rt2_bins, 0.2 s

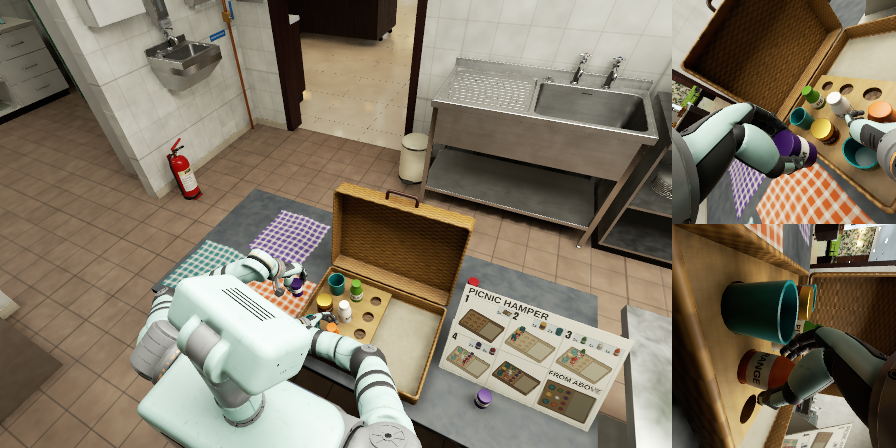R 394 72 873, 14 -65 -75, 98 21 0, 59, tips 13 3 105, 18 74 106, 3 75 106. L 420 196 1032, 0 0 -100, -96 30 0, 30, tips 13 -17 104, 19 -59 105, 4 -60 105. Base. Camera -102 -247 1944, 63 34 -70, 44 -90 -5

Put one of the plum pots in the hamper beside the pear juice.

0 128 132 142 128 128 128 68 128 128 128 128 129 128 128 128 128 128 128 128 128 128 128 209 128 128 128 128 128 128 128 128 128 128 128 128
